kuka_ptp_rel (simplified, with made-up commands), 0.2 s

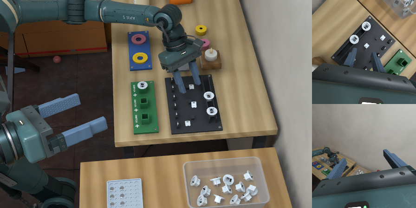R joints 55 74 -11 140 -104 50 15, 401 -185 1280, 81 58 -7, 56 -74 37, 110. L joints 45 47 -37 85 -111 77 -29, 565 290 866, 31 -32 -90, -76 -64 -4, 43. Torso joints 374. Base. Camera 592 -748 1946, -8 66 -75, 100 9 -3

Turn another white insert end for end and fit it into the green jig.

L: PTP_REL {A1 8.63, A2 -6.89, A3 -3.56, A4 -16.19, A5 3.29, A6 5.06, A7 -19.94}
